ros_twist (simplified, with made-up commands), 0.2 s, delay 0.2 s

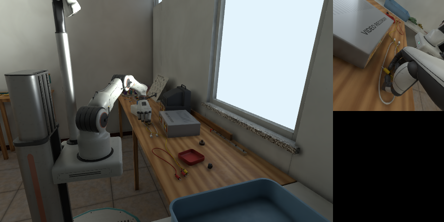R 401 531 799, 8 -1 -100, -5 -100 1, 10, tips 24 44 154, 25 89 157, 8 61 105, -14 57 94, -31 56 84. Base. Camera 191 -909 1358, 23 93 -30, 97 -23 2

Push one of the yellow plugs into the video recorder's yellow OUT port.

twist: {linear: {x: 0.005, y: -0.002, z: -0.008}, angular: {x: 0.00, y: 0.02, z: -0.09}}
gripper: {position: 0.010}
thumb: {thumb_x: 0.000, thumb_y: 0.000, thumb_z: 0.000}
index: {index_x: 0.000, index_y: 0.000, index_z: 0.000}
middle: {middle_x: 0.000, middle_y: 0.000, middle_z: 0.000}
ring: {ring_x: 0.000, ring_y: 0.000, ring_z: 0.000}
little: {little_x: 0.000, little_y: 0.000, little_z: 0.000}
cmd_vel: {linear: {x: 0.000, y: 0.000}, angular: {z: 0.00}}
